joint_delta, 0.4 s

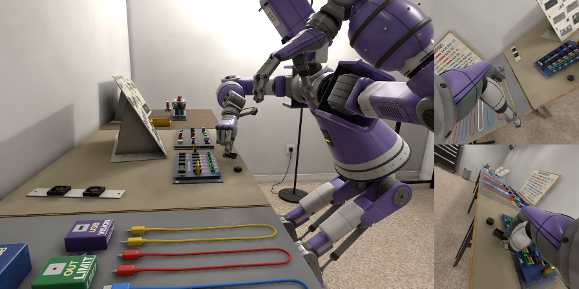R joints 123 43 -99 131 -130 33 -137, 418 53 39, 8 31 -95, 41 86 31, 0, tips 15 35 123, 17 55 123, 7 45 63, -10 43 56. L joints 147 97 -61 127 100 -100 31, 348 367 259, 0 0 -100, -100 0 0, 96, tips 15 12 123, 21 -106 124, 4 -106 125, -13 -107 122. Torso joints 280. Base. Camera 565 965 317, -11 -96 -26, -99 12 1

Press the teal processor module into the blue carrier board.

R506500502501509502499500t500500500i500500501m500500501r500500501
